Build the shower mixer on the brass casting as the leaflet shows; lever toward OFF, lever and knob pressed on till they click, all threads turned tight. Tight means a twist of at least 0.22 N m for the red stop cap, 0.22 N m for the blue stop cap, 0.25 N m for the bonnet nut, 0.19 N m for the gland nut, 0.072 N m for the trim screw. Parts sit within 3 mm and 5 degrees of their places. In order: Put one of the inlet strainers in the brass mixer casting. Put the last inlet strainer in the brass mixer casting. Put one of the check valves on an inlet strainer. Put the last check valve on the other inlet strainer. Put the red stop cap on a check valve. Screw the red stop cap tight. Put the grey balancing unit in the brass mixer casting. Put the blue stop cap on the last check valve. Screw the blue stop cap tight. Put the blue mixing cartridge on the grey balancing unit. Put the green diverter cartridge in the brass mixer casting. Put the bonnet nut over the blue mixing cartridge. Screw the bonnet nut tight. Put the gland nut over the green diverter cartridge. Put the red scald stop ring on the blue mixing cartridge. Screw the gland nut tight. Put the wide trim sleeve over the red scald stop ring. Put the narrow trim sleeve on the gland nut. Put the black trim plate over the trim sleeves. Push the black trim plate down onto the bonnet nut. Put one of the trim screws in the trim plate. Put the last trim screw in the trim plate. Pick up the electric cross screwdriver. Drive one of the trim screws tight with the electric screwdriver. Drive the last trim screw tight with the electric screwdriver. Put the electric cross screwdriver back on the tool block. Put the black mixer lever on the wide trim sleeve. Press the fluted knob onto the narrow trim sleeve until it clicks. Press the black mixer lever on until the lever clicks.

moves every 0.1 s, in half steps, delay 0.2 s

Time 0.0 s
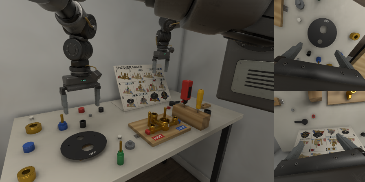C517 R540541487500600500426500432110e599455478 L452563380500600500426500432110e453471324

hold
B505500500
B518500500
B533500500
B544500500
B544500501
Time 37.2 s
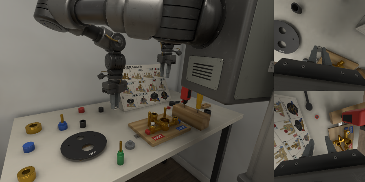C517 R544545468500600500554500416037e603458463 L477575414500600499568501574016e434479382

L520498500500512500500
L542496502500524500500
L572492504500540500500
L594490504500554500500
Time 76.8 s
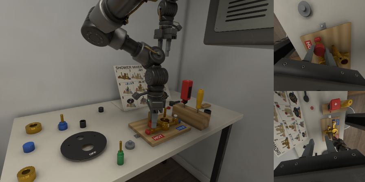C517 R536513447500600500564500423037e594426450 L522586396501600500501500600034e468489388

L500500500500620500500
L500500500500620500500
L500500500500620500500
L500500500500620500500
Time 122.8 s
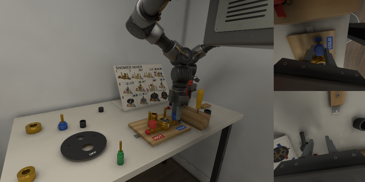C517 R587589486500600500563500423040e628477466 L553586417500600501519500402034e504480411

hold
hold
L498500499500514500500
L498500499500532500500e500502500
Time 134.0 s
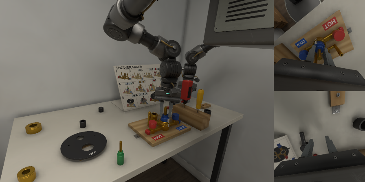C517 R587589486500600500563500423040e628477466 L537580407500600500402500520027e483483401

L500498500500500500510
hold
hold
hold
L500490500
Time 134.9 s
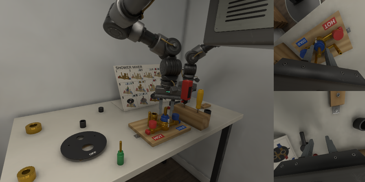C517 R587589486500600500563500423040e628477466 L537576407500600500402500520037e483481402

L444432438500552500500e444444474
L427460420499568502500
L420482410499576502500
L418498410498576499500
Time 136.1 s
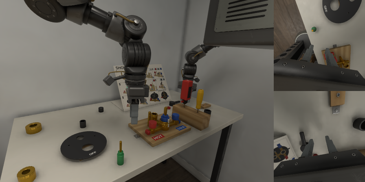C517 R587589486500600500563500423040e628477466 L498565363500600500495500600040e443473361

L478536476
L493526495501508503500
hold
L501504503500500500500
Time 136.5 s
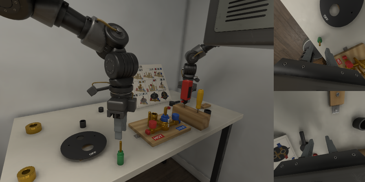C517 R587589485500600500563500423040e628477466 L490572354500600500520500598040e436476337

L502500501
hold
L501502498
L500516500
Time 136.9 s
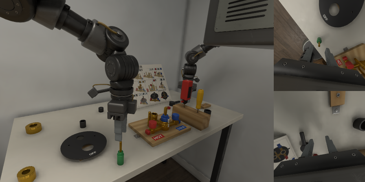C517 R587589486500600500563500423040e628477466 L491573354500600500520500598040e436477337

L500534500
L500554500
L499566497
L499568497
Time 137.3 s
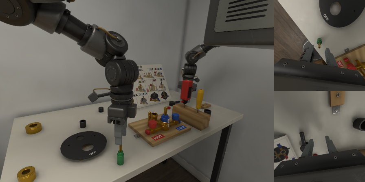C517 R587589486500600500563500423040e628477466 L491578354500600500520500598040e437480336

L498560499
L500546500
L502532501e506516500
L502516501e503506503
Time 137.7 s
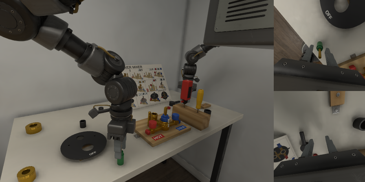C517 R587589485500600500563500423040e628477466 L490591354500600500520500598040e439487334

L500506500
hold
L500500500500500500480
hold
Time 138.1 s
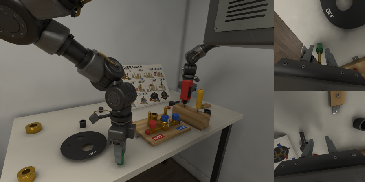C517 R587589486500600500563500423040e628477466 L490594354500600500520500598040e440489334

hold
hold
hold
hold
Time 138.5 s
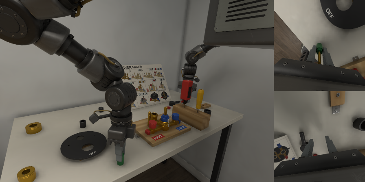C517 R587589485500600500563500423040e628477466 L490594354500600500520500598023e440489334

L501500498500500500497
hold
hold
L500500500
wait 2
L501482503
L506466511
L521452539
L537450567
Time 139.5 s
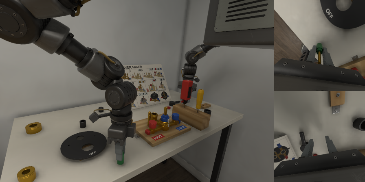C517 R587589485500600500563500423040e628477466 L491592354500600500520500598022e440489334

L546452588
L550460592e539484629
L550462592
L548462592
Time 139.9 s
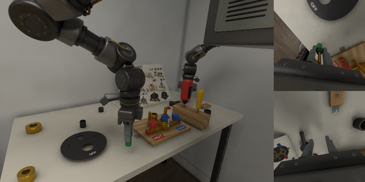C517 R587589485500600500563500423040e628477466 L498582367500600500520500598022e442486349

L548462592
L549462590
L550462592
L550462592e558464580
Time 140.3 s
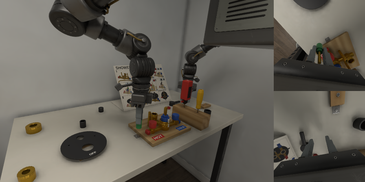C517 R587589485500600500563500423040e628477466 L507575386500600500520500598022e451482372

L552464593e563448583
L550468592e564444576
L550478592
L547492589
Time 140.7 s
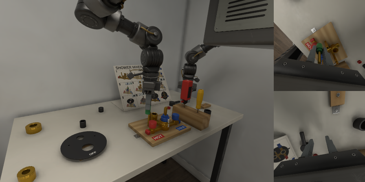C517 R587589486500600500563500423040e628477466 L517568404500600500520500598022e463474389

L539518573
L525542549
L512548524
L502534505
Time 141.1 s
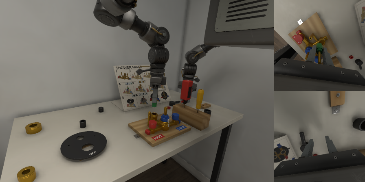C517 R587589486500600500563500423040e628477466 L526568421500600499520501598022e475471400

L498518499
hold
hold
hold
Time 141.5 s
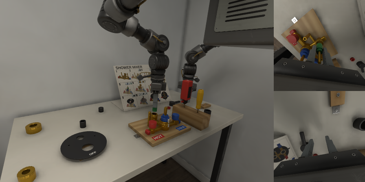C517 R587589485500600500563500423040e628477466 L527574422500600500520500598022e478476400

L500508500
L499518497
L499520497
L499516497
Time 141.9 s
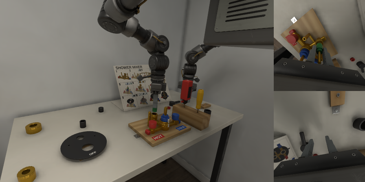C517 R587589486500600500563500423040e628477466 L527575423500600500520500598022e478476400

L500512500
L500510500
L500506500
hold
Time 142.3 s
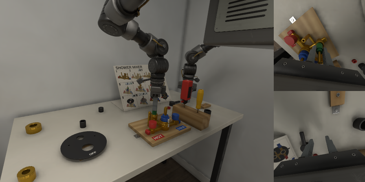C517 R587589485500600500563500423040e628477466 L527578422500600500520500598022e479479400

hold
hold
L500510500
L500518500
L501522498
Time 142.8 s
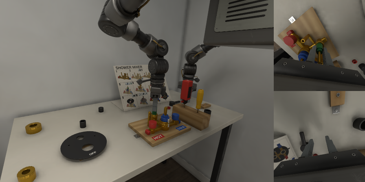C517 R587589486500600500563500423040e628477466 L527579422500600500520500598022e479480400

L500518500
L500512500
L500504500500500500511
hold
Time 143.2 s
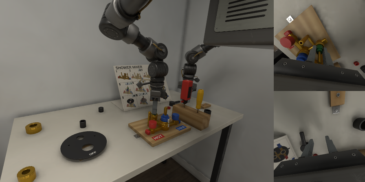C517 R587589486500600500563500423040e628477466 L527583422500600500520500598022e480482399

hold
hold
R503498499 L500496500
R512484496 L500480500
R525466493 L494462500500500500504
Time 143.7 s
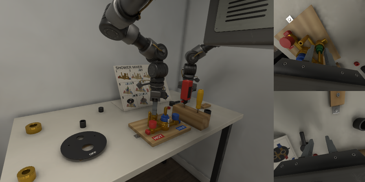C517 R587589485500600500563500423040e628477466 L527583422500600500520500598033e480483399

R540446488 L463454500500492500500
R547436485 L427458498500484500508e442456474
R540446488 L397476498500478500500
R525464493 L384492497500478500505
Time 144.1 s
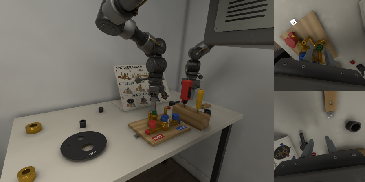C517 R593581484500600500563500423040e635472468 L522577422500600500517500599041e477479399

R510484496 L382502492500476500500
L381502489500476500505
L382502481500474500500
L386500476500474500505
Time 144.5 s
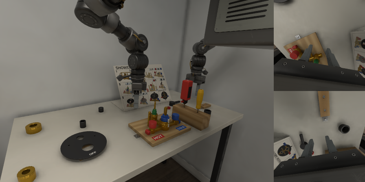C517 R597575483500600500563500423040e643466470 L500575421500600500501500600051e463474389

L386500468500474500500e446488432
L387502464500476500505e452484434
L390502458500474500500
L394502454500474500504
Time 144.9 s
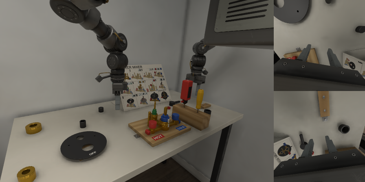C517 R597575483500600500563500423040e643466470 L477575416500600500484500599061e451472375

L397500446499474502500
L397502440499476502505
L403500436500476500500
L405502432500476500503e472490426
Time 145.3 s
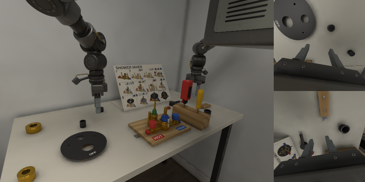C517 R597575483500600500563500423040e643466470 L456575406500600500466500594070e442470361

L418506438502478501500e480492440
L430512445501482503500
L455518462500488500500
L476520479
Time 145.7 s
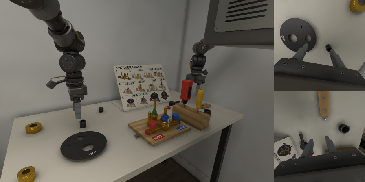C517 R597575483500600500563500423040e643466470 L439576395500600500453500588073e437468347

L492514494500498500500
hold
hold
hold
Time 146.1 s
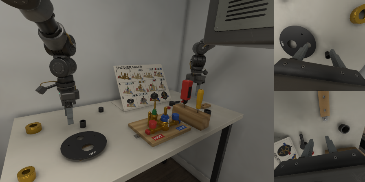C517 R597575483500600500563500423040e643466470 L433579390500600500448500586073e436470343

hold
B504500501
B516500503
B531500508
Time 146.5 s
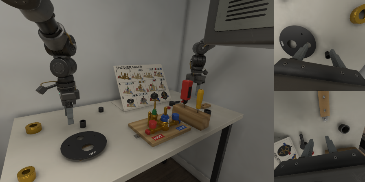C517 R597575483500600500563500423040e643466470 L433579390500600500448500586073e436470343

B545501516
B552502521
B551502519
B544502516
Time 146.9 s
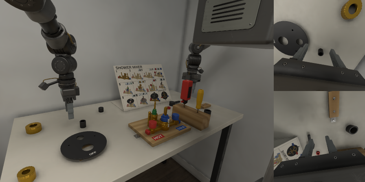C517 R592575495500600500564500423040e639466480 L428579401500600500448499585073e432470353

B531502512
B514502508
hold
hold
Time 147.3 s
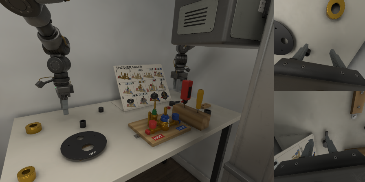C517 R579576510500600499566499425040e625466498 L418580411500600500445501584073e424470364

hold
hold
hold
hold
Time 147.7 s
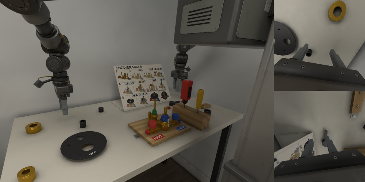C517 R579575509500600500567500426040e624466499 L419579409500600501445499583073e423470363

hold
hold
hold
hold
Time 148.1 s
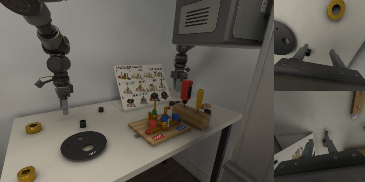C517 R579575510500600500566500425040e624466499 L418579410500600500445500583073e423470363

L486502496500494500500 B500500500
L472502490500486500500
L450504479500476500500
L437504474500470500500
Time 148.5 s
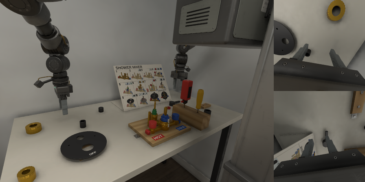C517 R579575510500600500566500425040e625466499 L417580410500600500443500582073e423470363

L425506471500464500500
L423506472500464500500
L421508471500462500500
L425508473500464500500
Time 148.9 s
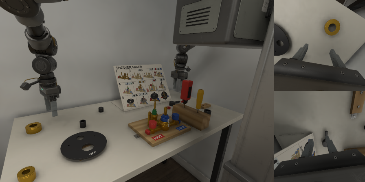C517 R579575510500600500566500425040e625466499 L404581405500600500427500568073e423471361

L435518475499468502500
L450528479499476502500
L472532488499486502500
L488528497
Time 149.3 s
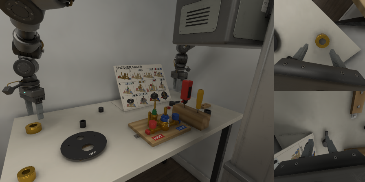C517 R579575510500600500566500425040e625466499 L390583399500600500413500549073e424476363

hold
L500506500
hold
hold
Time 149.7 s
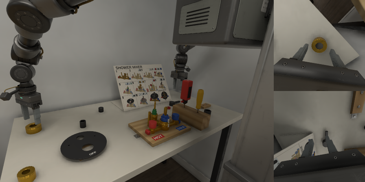C517 R579575510500600500566500425040e625466499 L388588398500600500411500545073e427481367

hold
L502512501503498499500
L502524501503496499500
L502536501500496500500
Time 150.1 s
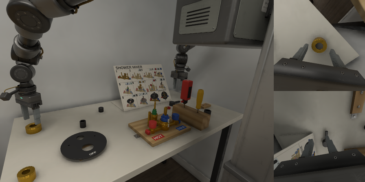C517 R579575510500600500566500425040e625466499 L387588398500600500411500545073e427481367

L500540500
L501536503
L500524500
L500510500
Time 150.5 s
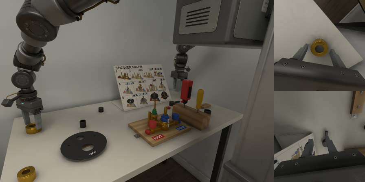C517 R579575510500600500566500425040e625466499 L388595398500600500410500543073e429487370

hold
hold
L500500500500500500482
hold
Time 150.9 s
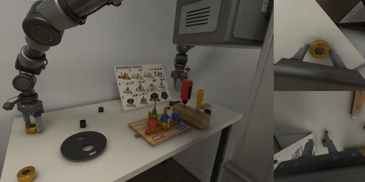C517 R579575510500600500566500425040e625466499 L388597399500600500410500544073e431490372

hold
hold
hold
hold
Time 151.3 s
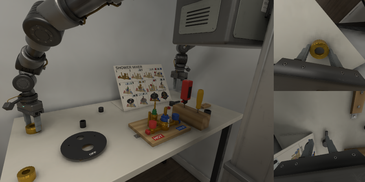C517 R579575510500600500566500425040e625466499 L388598399500600500410500544060e431490372

L501500498500500500494
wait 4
L498500499
hold
hold
hold
L506484500
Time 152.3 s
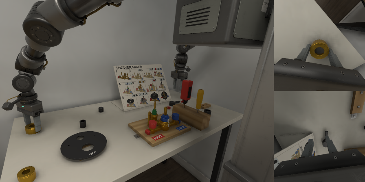C517 R579575510500600500566500425040e625466499 L387598398500600500410500544060e431490372

L516466502
L547458511500498500500e467440449
L583460519e470444448
L606468527501498498500e479458457
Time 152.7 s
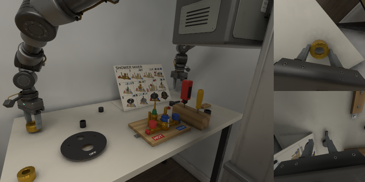C517 R579575510500600500566500425040e625466499 L389594399500600500410500543060e429487369

L610474528501496498500
L611478529
L611480529500498500500
L609480530500498500500
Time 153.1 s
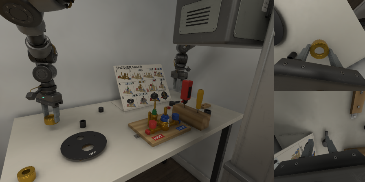C517 R579575510500600500566500425040e625466499 L407588403500600501409500542060e425478360

L611480529501496498500
L610480528e505500530
L610480528499496497500
L610480528
